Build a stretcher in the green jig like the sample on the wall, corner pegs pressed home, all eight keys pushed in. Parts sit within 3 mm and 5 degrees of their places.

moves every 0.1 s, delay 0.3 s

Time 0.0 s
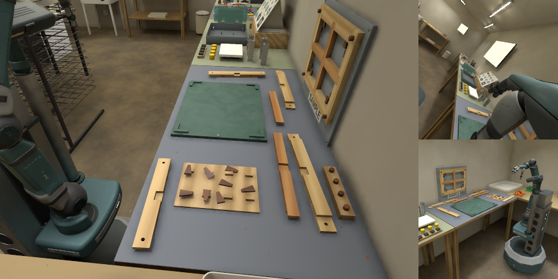C538 R411540451519588544543453577096t515488623i521606624m504606625e375589371

hold
Rm500498500
Ri498500500m500481499
Ri496500500m500456485
Ri495500500m501444462
Rm502457456
Ri498500500m502481467
Rm501495486
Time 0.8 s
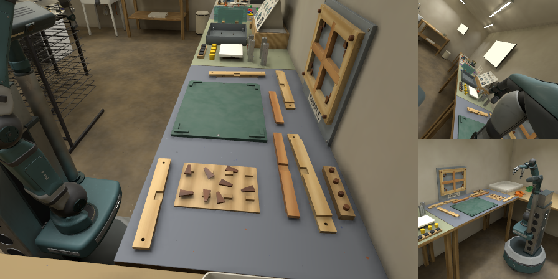C538 R411540451519588544543453577081t515488623i518606624m504563611e375589371

Rm501499493
Rm500500495
R500499500
R500496500e500496500
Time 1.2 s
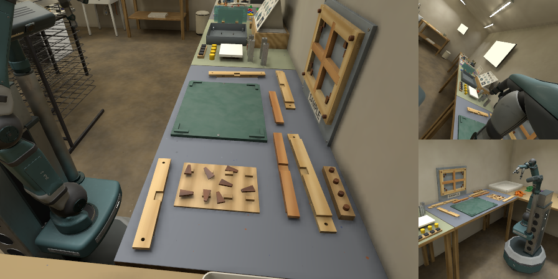C538 R411540451519588544543453577072t515488623i516605624m506544579e375589371

R500493500e500492499
R500489500e499488499
R500485500e500485499
R500482500e500482499
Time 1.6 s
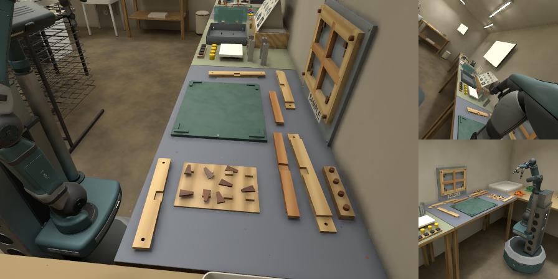C538 R411538451519588544543453577072t515488623i516605624m506544574e376588371

R500479500e500480501
R500476500e502478504
R500474500e503477507
R500476500e502478505
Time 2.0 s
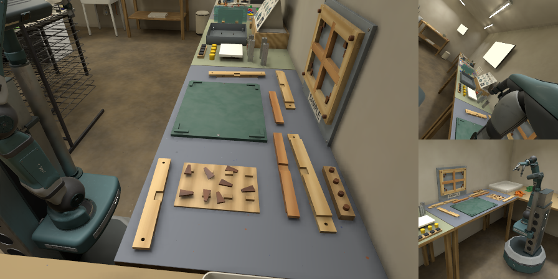C538 R411530451519588544543453577072t515488623i516605624m506544574e376579371

R500478500e500479501
R500478500e500479500
R500478500e500478500
R500479500e500479500
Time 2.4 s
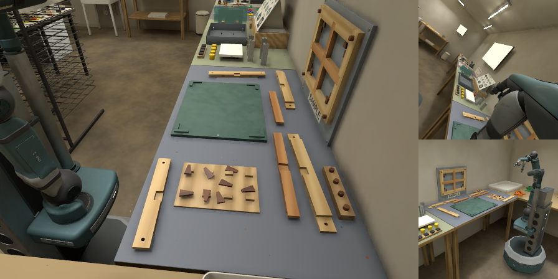C538 R411520451519588544543453577072t515488623i516605624m506544574e377570373

R500480499e499480499
R500481500e499480498
R500479500e500479500
R500479500e500479499
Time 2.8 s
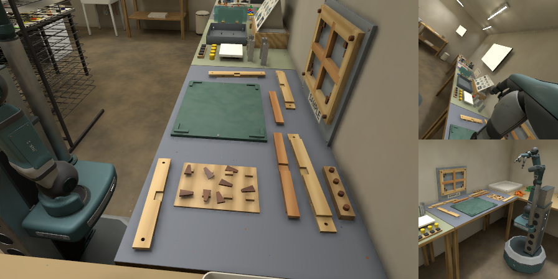C538 R411511451519588544543453577072t515488623i516605624m506544574e377561373

R500478500e500479500
R500479500e500479499
R500480500e499479498
R500478500e500479500
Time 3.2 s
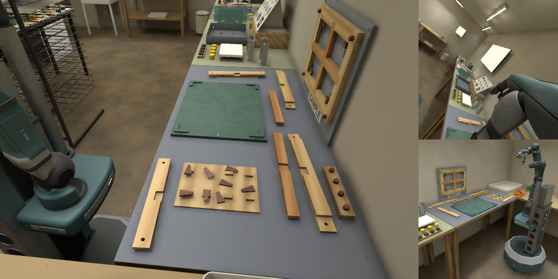C538 R411502451519588544543453577072t515488623i516605624m506544574e377552373

R500478499e500479500
R500478500e501479501
R500479500e500479500
R500480500e499479498
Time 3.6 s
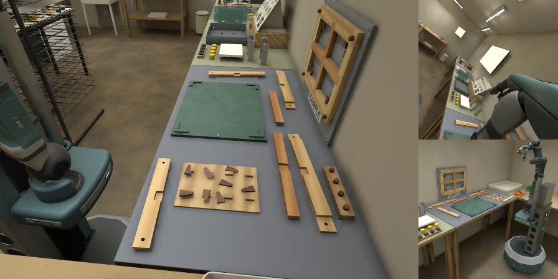C538 R411493451519588544543453577072t515488623i516605624m506544574e377543373

R500479500e500479499
R500477500e501478501
R500478500e500478501
R500480500e499479498
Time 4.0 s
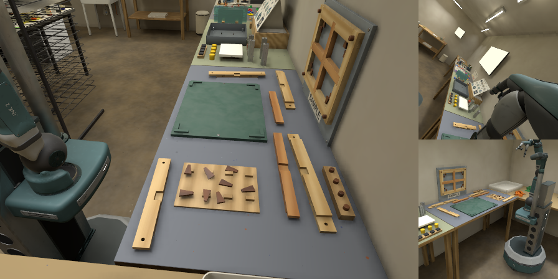C538 R411484451519588544543453577072t515488623i516605624m506544574e377534373

R500480499e499479498
R500478500e500479501
R500478500e500479501
R500479500e500479500
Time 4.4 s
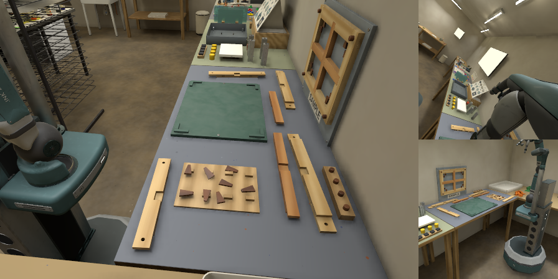C538 R411475451519588544543453577072t515488623i516605624m506544574e377525373

R500479500e500479499
R500479500e500479499
R500480500e499479499
R500479500e500479500
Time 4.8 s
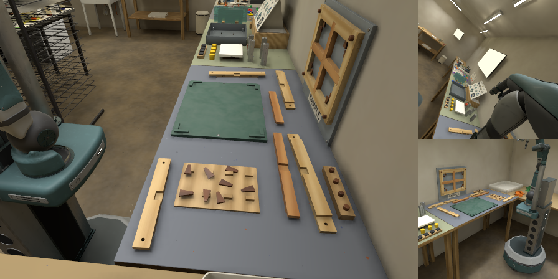C538 R411465451519588544543453577072t515488623i516605624m506544574e377515373

R500479500e499479499
R500482500e497480494
R500486499e496482491
R500490499e497488495
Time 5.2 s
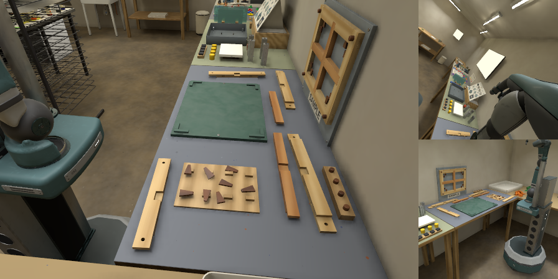C538 R411457451519588544543453577072t515488623i516605624m506544574e377506373

R500494500e499493499
R500497501
hold
hold
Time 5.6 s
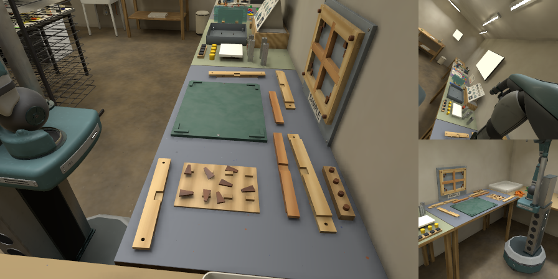C538 R411452451519588544543453577072t515488623i516605624m506544574e375501370

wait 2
R500498500
R500494499e500494500
R500491500e499490498
R500487500e499486498
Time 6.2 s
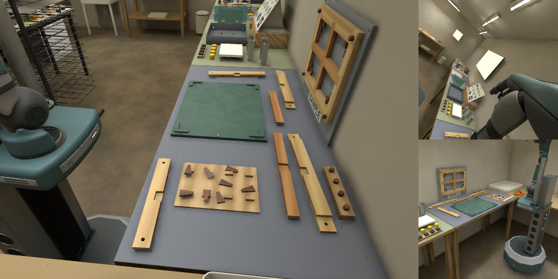C538 R411452451519588544543453577072t515488623i516605624m506544574e376501371

R500484500e500484500
R500480500e500481501
R500477500e501479503
R500474500e503477506
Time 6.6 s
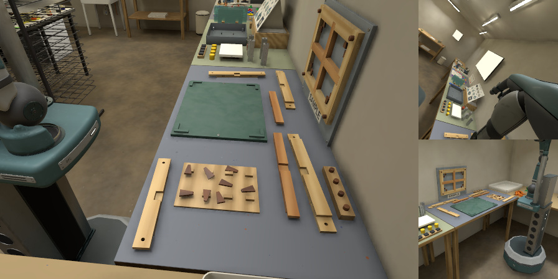C538 R411447451519588544543452577072t515488623i516605624m506544574e376495371

R500474500e503477506
R500476500e501478503
R500479499e500479499
R500480499e499479499
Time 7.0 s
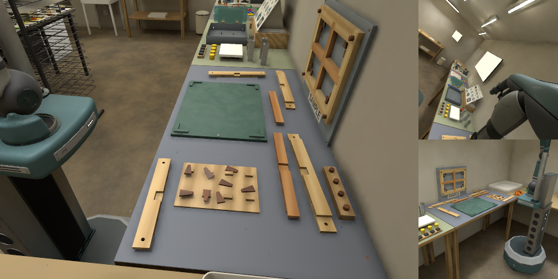C538 R411439451519588544543452577072t515488623i516605624m506544574e376488372

R500479500e500479500
R500478500e500479501
R500479500e500479499
R500479500e500479499
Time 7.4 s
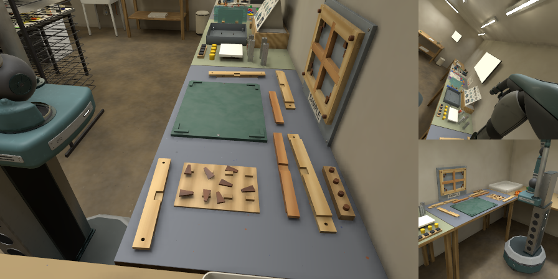C538 R411428451519588544543453577072t515488623i516605624m506544574e377477373

R500478500e500478501
R500479500e500479500
R500480500e500479499
R500480500e499480499
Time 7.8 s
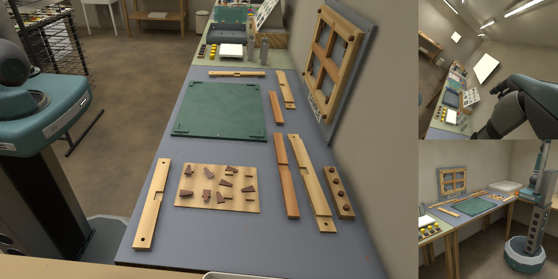C538 R411419451519588544543453577072t515488623i516605624m506544574e377468373

R500478500e501479501
R500478500e500479501
R500479500e499479499
R500479500e500479500
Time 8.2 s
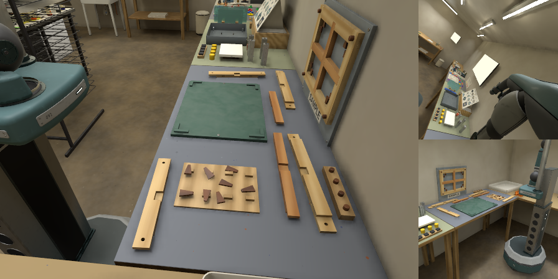C538 R411411451519588544543453577072t515488623i516605624m506544574e377461373

R500479499e500479500
R500480500e499479499
R500479500e500479499
R500479500e499479499
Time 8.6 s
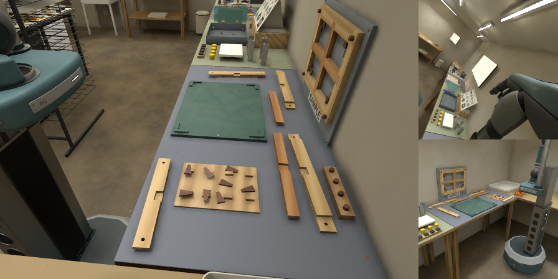C538 R411401451519588544543453577072t515488623i516605624m506544574e377450373

R500479500e500479499
R500479500e500479500
R500479500e500479500
R500478500e501479501
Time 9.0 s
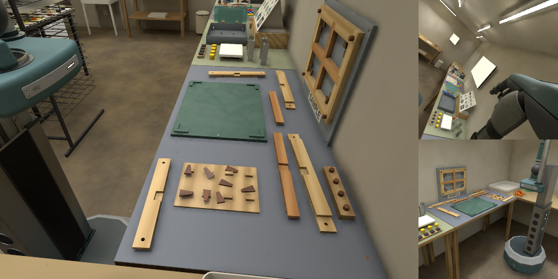C538 R411392451519588544543453577072t515488623i516605624m506544574e377441373

R500479499e500479500
R500479500e500479500
R500479500e500479499
R500479500e500479499
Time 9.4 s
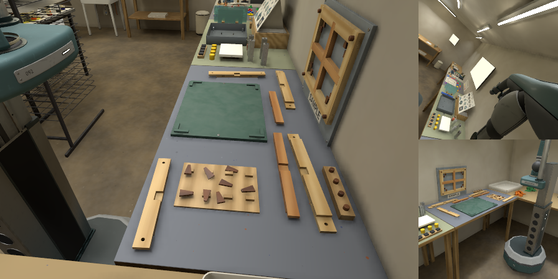C538 R411382451519588544543453577072t515488623i516605624m506544574e377432373

R500479500e500479500
R500480500e500480499
R500481500e499480498
R500483499e497481494
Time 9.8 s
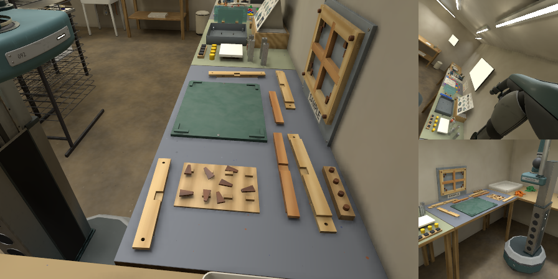C538 R411374451519588544543453577072t515488623i516605624m506544574e377423373

R500486499e496483492
R500490499e498488495
R500494500e500494499
hold
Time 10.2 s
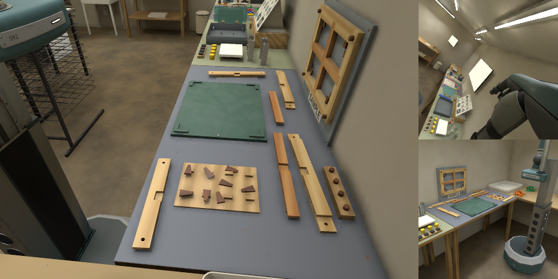C538 R411367451519588544543453577072t515488623i516605624m506544574e376416372

hold
hold
R509505512500501500500t500502501i499498501
R519511526499502500500t500512501i499489501
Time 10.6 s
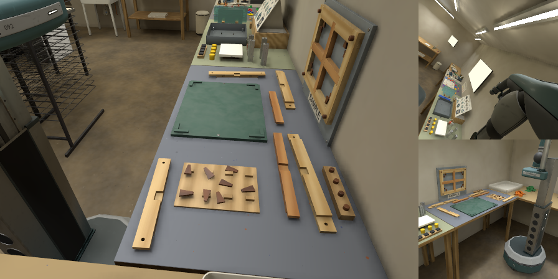C538 R411364451519588544543453577072t515488623i516605624m506544574e375413371

R531521535499505501500i500489501
R540528536499507501500t500512501i500486501
R545533528499508501500t500508499i500487500
R547536520498509500500t500506499i500488500
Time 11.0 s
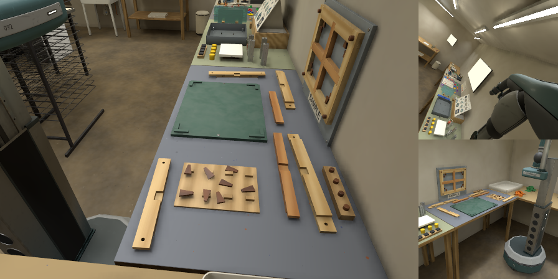C538 R417367458520588543545453576063t515493624i515598625m506544574e376412373

R549540512498510501500t500509500i500496500
R551542505498511501500t500504500i500497500
R551542498499512501500t500503500
R550542491499512501500t500502500
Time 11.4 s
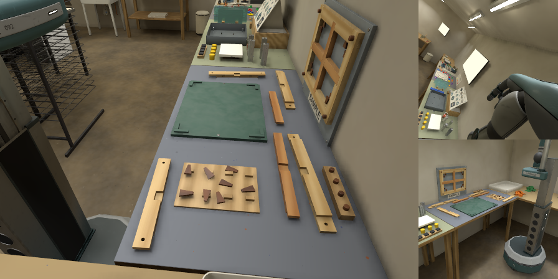C538 R436382468523590538555456571044t515505625i515583625m506544574e376412376

R549543486498512501500t500503500
R548543482498512501500
R546544478498512501500i500496500
R543545473498512501500t500512499i501486499m500500498
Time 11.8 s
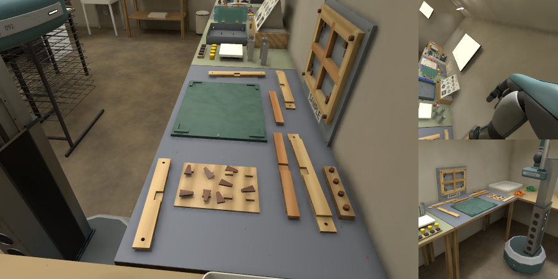C538 R456400467526591532567459562038t515509625i515581625m506544574e373412376

R539545468498512501500t500504500i500496500m500499500
R537545466498512501500t500499500i500505500m500500501
R535545465498512502500
R534546464498511502500
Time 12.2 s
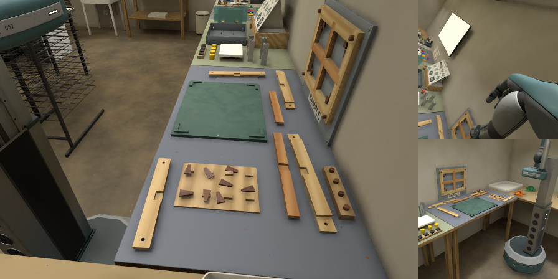C538 R474419457529592525578462551028t515516624i516573625m506544573e371412378

R531548462498511502500
R528549460498511502500
R524549459499511502500
R522549459499511502500
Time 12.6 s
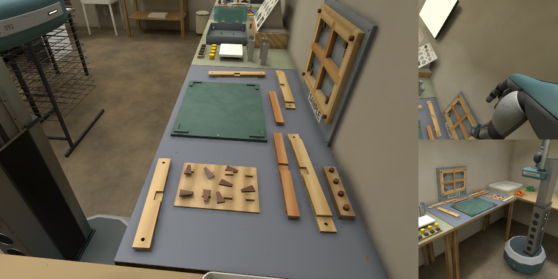C538 R488439443529594518586466538035t515513625i515581625m506544574e371412380

R519550459498510503500
R517552459498510503500
R514553460499510502500
R512553461499509502500
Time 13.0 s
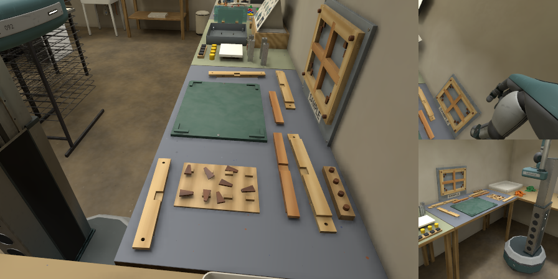C538 R497460427528595513592469525035t515512625i515581625m506544575e373412383

R509554462499509503500
R507555462499509503500
R507556464499508503500
R506556465499508503500
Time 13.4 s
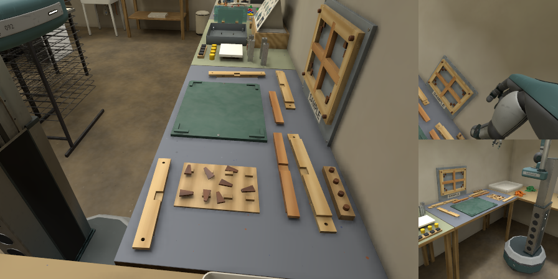C538 R502483411526596508596473512035t515512625i515581625m506544575e380411385

R505557467499507503500
R505558468499507503500
R506559470500507503500
R507559471500507503500
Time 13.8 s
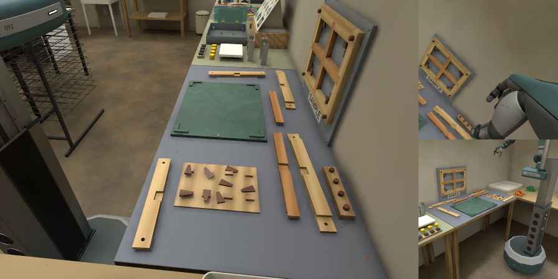C538 R504507397522598504598478501035t515512625i515581625m506544575e394412386

R509559472499506503500
R511559473499505503500
R514559475500505503500
R517559476500505503500
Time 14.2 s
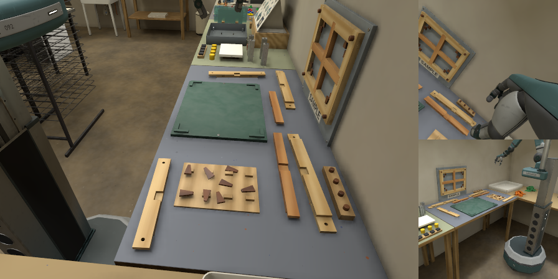C538 R506532385517598503598483491035t515512625i515581625m506544575e416418384

R520558476500505503500
R522557476500504503500
R525555477500504503500
R527555477500504502500
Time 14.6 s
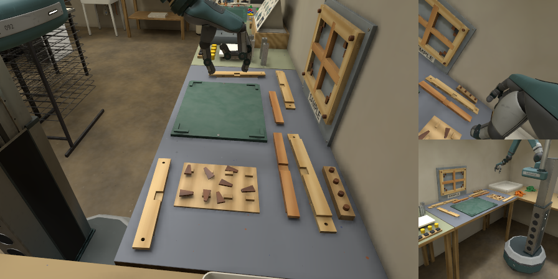C538 R512558374512599501598488484035t515512625i515581625m506544575e440433379

R528555478500504502500
R529555478500503503500
R530554478500503503500
R530553478500503502500
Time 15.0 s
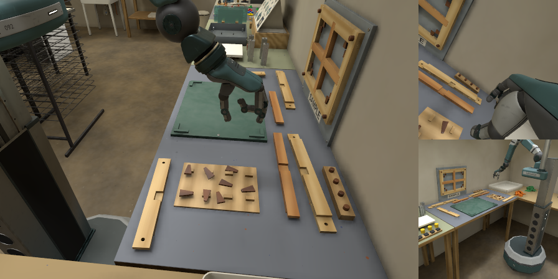C538 R522582365508600502597493478035t515512625i515581625m506544575e456454372

R530552478500503502500
R529550479500503502500
R523541483500502501500
R517529488500501500500
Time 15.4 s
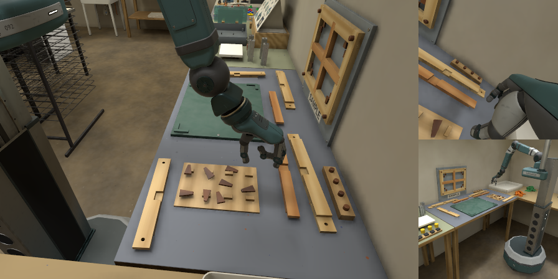C538 R534606355503600502596498474035t515512625i515581625m506544575e464479367

R510513494500501500500
R504503498
hold
hold
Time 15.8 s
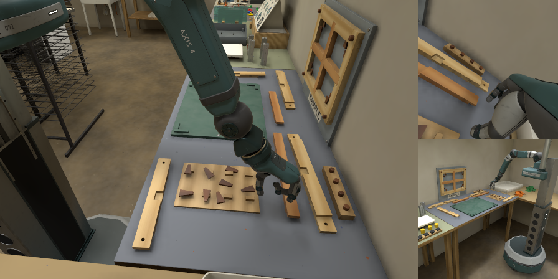C538 R542621349501600503596500471035t515512625i515581625m506544575e466495365

hold
hold
B504500505
B514500518
B529501536
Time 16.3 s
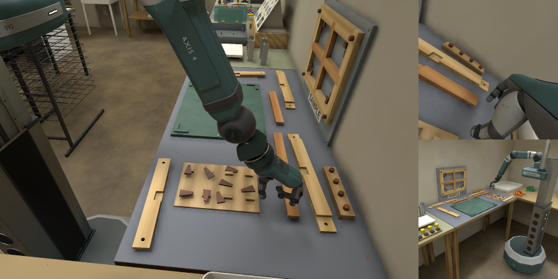C538 R543622348501600503596500471035t515512625i515581625m506544575e466496364

R502502501 B541502552
R503502502 B549503560
B549503560
B544502553
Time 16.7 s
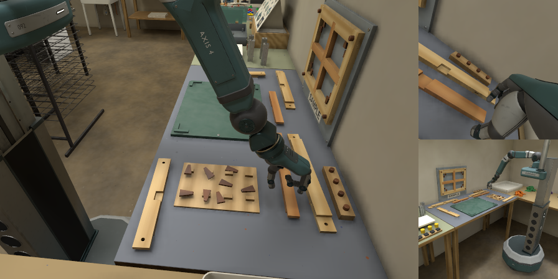C538 R556622364501600503598500480035t515512625i515581625m506544575e478496373

B533501540
R498499499 B519501524
R498499499
R498498498
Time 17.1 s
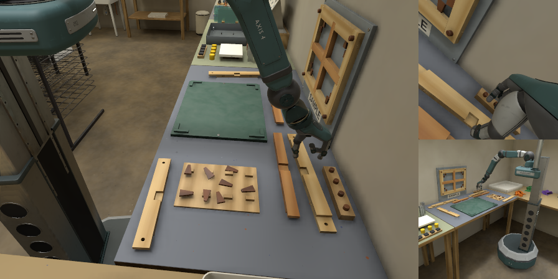C538 R576622393500600503600500496035t515512625i515581625m506544575e498496389

hold
hold
hold
hold
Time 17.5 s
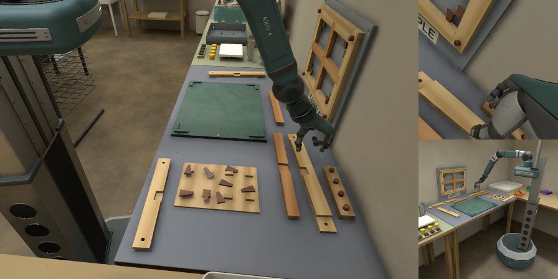C538 R577621396500600503600500497035t515512625i515581625m506544575e499496391

hold
hold
hold
R500512498
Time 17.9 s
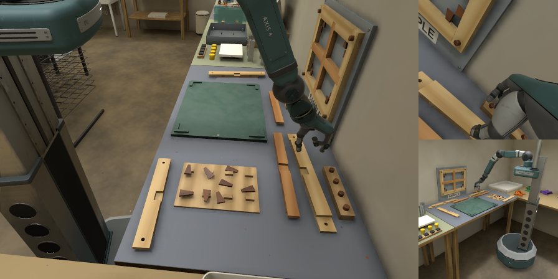C538 R577622396500600503600500497035t515512625i515581625m506544575e499496391

R499523496
R499529496
R500527497500500500500
R499523499
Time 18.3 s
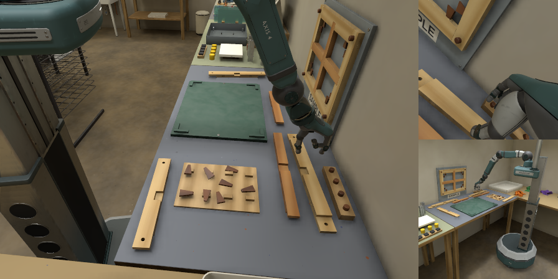C538 R577627395500600503600500497035t515512625i515581625m506544575e499501390

R500517499
R500509500
R500503500
hold
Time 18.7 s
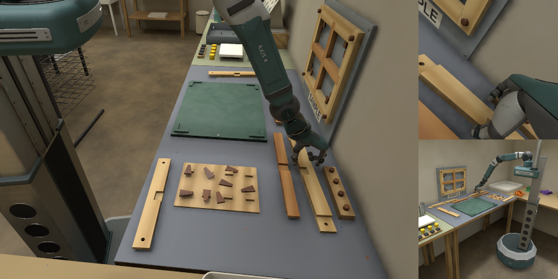C538 R577637394500600502600501497035t515512625i515581625m506544575e498512390

hold
Rt500505500i500495500
hold
Rt500505500i500495500
Rt500504500i500495500
